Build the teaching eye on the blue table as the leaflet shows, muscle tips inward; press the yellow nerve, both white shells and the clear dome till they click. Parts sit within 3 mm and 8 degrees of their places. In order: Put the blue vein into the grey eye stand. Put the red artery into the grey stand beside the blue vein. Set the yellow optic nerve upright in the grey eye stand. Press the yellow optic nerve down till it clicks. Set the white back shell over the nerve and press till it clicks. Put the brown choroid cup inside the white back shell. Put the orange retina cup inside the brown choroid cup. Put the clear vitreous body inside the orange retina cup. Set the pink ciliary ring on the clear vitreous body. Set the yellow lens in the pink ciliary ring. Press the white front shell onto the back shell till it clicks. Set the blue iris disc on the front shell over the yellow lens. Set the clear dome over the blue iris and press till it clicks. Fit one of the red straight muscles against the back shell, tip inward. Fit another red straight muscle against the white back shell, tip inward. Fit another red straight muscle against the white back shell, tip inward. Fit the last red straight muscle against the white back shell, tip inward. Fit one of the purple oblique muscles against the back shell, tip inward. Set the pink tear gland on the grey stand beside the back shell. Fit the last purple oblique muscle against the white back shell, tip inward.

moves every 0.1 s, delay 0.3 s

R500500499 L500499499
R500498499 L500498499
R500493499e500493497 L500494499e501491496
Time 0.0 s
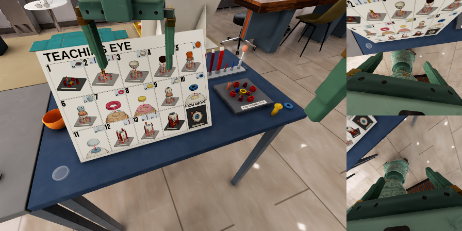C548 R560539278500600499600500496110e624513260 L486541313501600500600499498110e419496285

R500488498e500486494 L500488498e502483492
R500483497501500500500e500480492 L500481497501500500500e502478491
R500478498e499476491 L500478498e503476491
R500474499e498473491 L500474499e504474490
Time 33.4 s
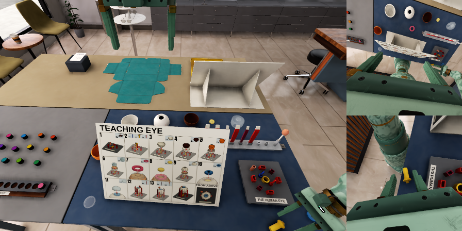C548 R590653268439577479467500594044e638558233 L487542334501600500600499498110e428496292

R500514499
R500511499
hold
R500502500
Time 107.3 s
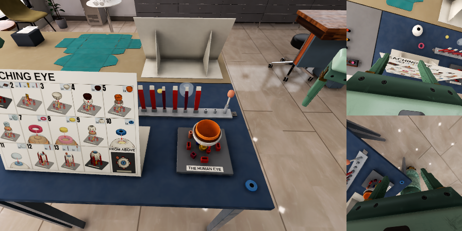C548 R592571310500600500580500440085e633532253 L397540336501591542600500497077e371522253

hold
hold
B503502500
B507504499
B512507499
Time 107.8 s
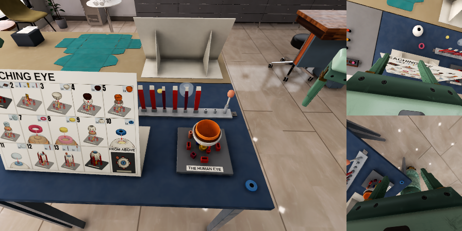C548 R592571310500600500580500440085e633532253 L397540336501591542600501497077e371522253

L499501501 B516510499
B520512499
B523513499
B525514499
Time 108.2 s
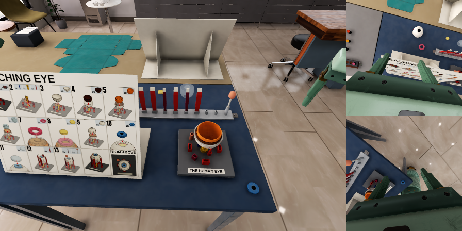C548 R592571310500600500580500440085e633532254 L397540336501590543600501497077e370522253

B524514499
B523514499
B521513499
B519511499
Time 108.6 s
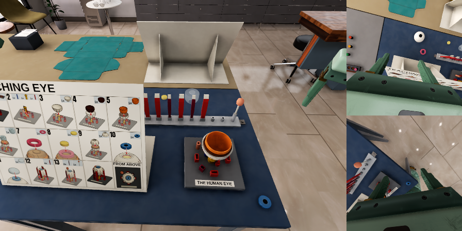C548 R592571310500600500580500440085e633532254 L397540336501591543600501497077e370522253

B515509499
B510506499
B505503499
hold
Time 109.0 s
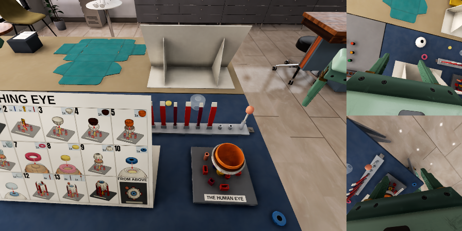C548 R592571310500600500580500440085e634532253 L397540336501591542600501497077e371522253

hold
hold
hold
R490500507
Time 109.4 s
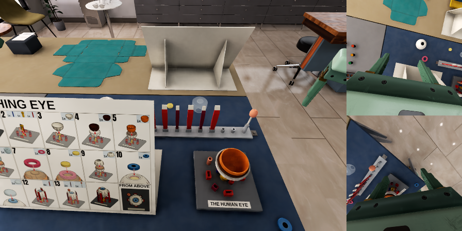C548 R592571310500600500580500440085e633532253 L397540336501591542600501497077e371522253

R480501516500501500500
R470506524500503500500
R464511529500504500500
R461514531501505500500
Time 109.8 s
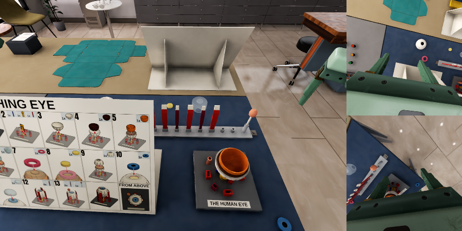C548 R589571312500600500580500440085e632532255 L397540336501590543600501497077e370522253

R460515532501505500500
R460516531501506500500
R460517531501507500500
R461518531501507500500
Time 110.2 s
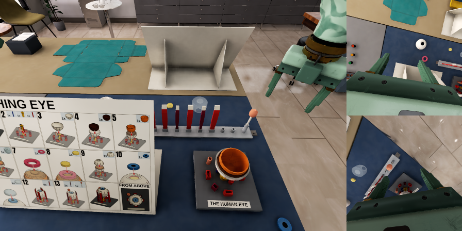C548 R574576325500600500576500435085e623533270 L397540336500591542600501497077e371522253

R461518531501507500500
R461518531501506500500
R461518531501506500500
R461519531501506500500
